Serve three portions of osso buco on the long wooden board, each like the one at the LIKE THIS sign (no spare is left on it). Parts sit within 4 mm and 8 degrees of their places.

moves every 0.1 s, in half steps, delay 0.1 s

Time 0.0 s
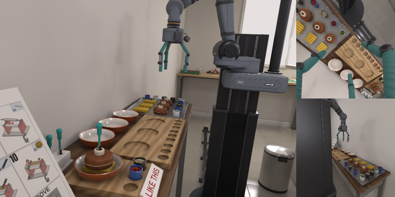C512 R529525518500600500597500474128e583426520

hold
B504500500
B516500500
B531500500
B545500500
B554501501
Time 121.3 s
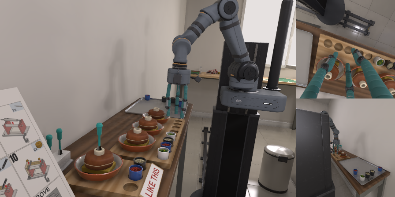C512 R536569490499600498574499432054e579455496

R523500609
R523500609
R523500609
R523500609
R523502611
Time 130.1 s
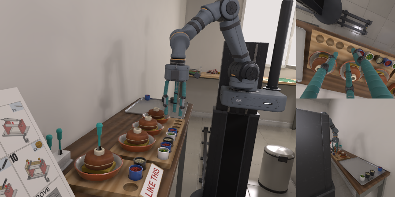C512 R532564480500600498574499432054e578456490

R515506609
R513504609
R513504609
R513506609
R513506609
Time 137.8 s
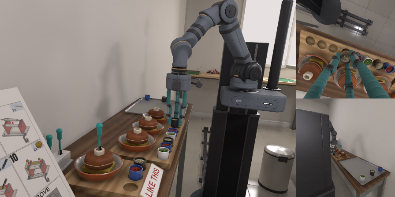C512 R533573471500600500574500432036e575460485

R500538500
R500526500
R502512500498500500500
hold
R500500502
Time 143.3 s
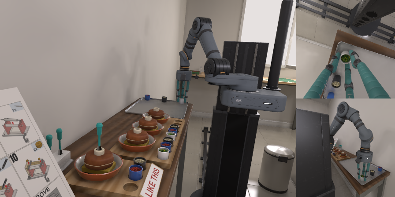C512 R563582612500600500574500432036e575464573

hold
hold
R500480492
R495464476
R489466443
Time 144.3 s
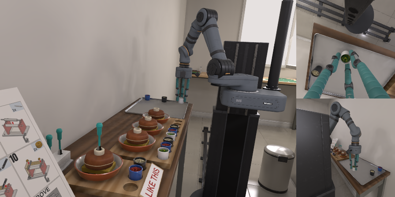C512 R557575585500600501574500432036e576456552

R477498391
R477498389
R477496389
R477496391
R477496391
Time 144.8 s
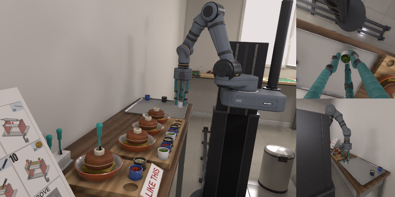C512 R551574555500600501574500432036e577453531

R477496391
R477496391
R477496389
R475496389
R475496391
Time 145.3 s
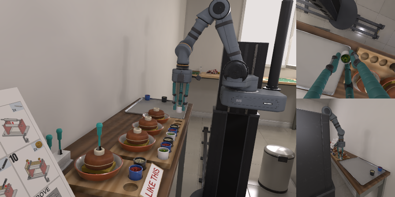C512 R545573525501600501574500432036e580452513

R475496391
R475496391
R475496391
R476496395
R479504415
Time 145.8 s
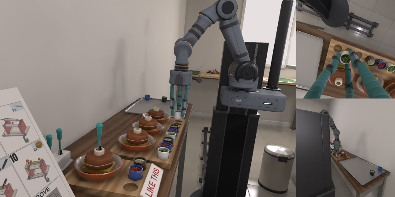C512 R539572495501600501574500432036e580454498

R484510439
R492508470
hold
R498500502
R498500502
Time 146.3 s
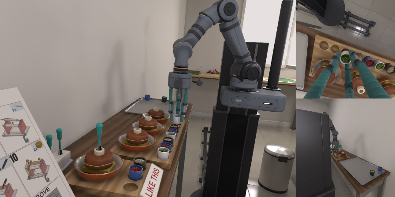C512 R537573484500600501574500432036e578457491

hold
hold
R500518500
R500536502498500502500
R500536500
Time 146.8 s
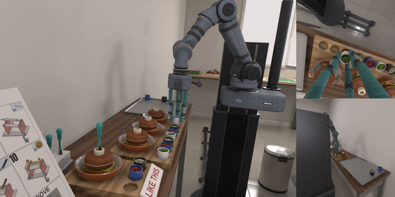C512 R537576484500600500574500432036e577457491

R500524500
R500512500
R500504500
hold
hold
R500500500500500500509
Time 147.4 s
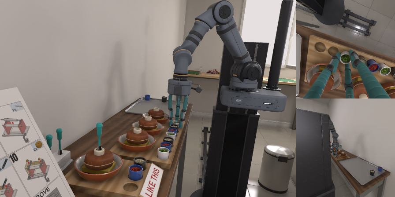C512 R537581484499600499574500432036e573460491

hold
hold
hold
hold
hold
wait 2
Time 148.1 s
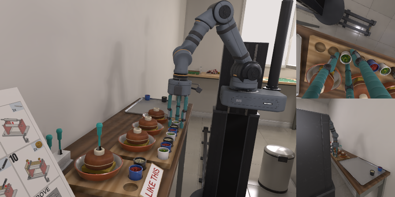C512 R537581484499600499574500432045e573460491

R500486502
R500458502
R495438516
R491432545
R484446573500500498509
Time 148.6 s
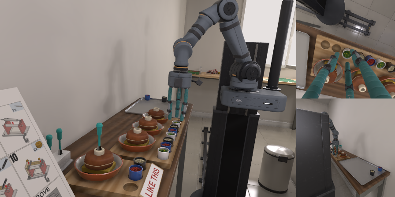C512 R536571487499600499574500432045e578456493

R478468594
R476488604
R476500608
R476504608
R474504608
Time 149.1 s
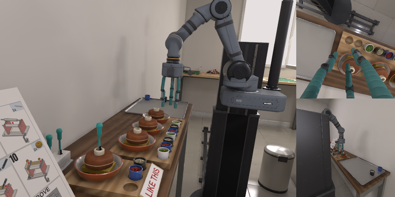C512 R530565513500600499574499432054e577453506

R474504608
R476506608
R476504608
R476504608
R476504606
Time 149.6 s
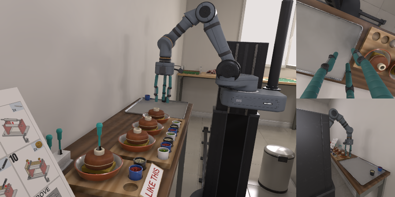C512 R523566546500600499574499432054e565456526

R476506606
R476506606
R476504608
R476504608
R474504606
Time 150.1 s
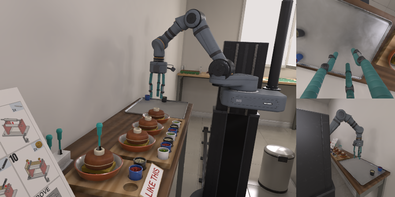C512 R517567572501600499574499432054e558461542

R474504606
R476504608
R476504608
R476504608
R474506608502500502500
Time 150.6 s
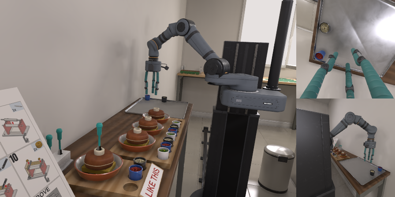C512 R510569601501600499574499432054e551469564

R474506608
R477508592
R484514569
R490514541
R495506516
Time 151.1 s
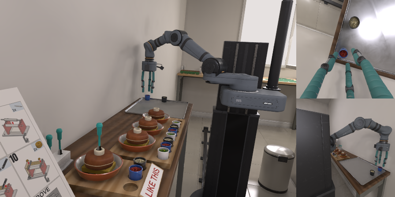C512 R505571625501600499574499432054e546482585

hold
hold
R500500500
R500514500500500500495
R500534500
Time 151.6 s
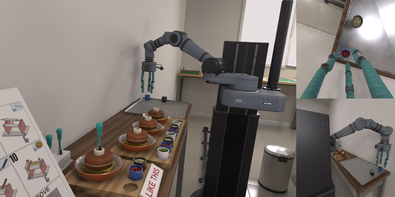C512 R505572626500600500574500432054e546484586

R500546502
R500546502
R500532500
R500514500
hold
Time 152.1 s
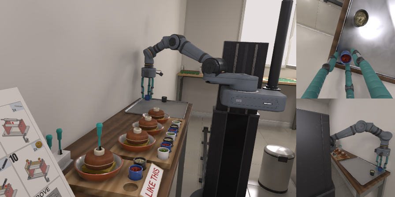C512 R505582626500600499574499432049e544488587

hold
R500498500500500500486
hold
R500500500
hold
hold
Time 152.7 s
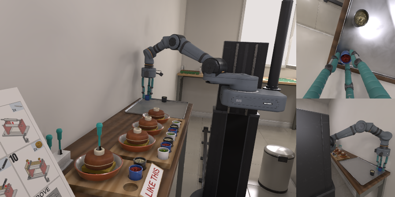C512 R505582627500600500574500432036e544488587

R500500500500500500497
hold
hold
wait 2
R502482492
R507464478
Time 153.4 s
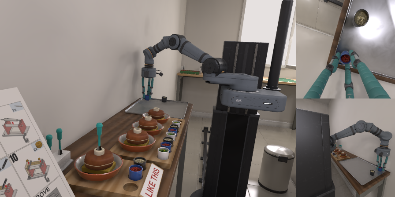C512 R505582626500600500574500432036e544487587

R515464447
R523476416
R526486396
R528490394e521456413
R528492396
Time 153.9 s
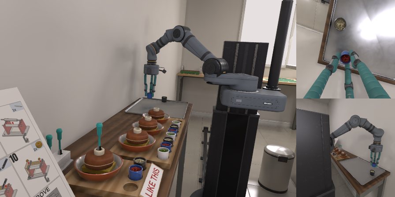C512 R509575610499600500574500432036e548476573

R530494394
R528494394
R528492394
R528492394
R530494396
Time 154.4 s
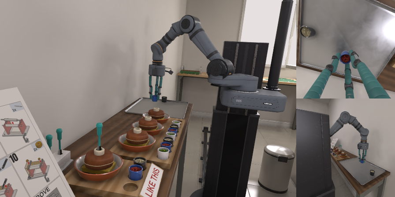C512 R517573581499600500574501432036e555465550

R530494396
R528492394
R528492394
R528492396
R528492396
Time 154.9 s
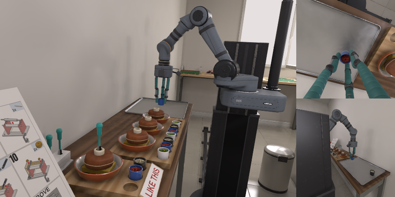C512 R525571552500600500574500432036e564458530

R528492396
R528494394
R528494396
R528492396
R526494396
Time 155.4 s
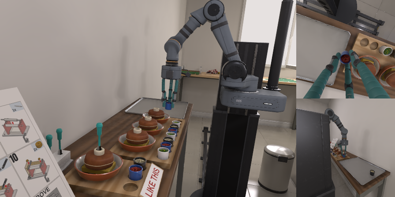C512 R532569524500600500574500432036e574454512

R528500396
R526506402
R520520429
R511532457
R503524482
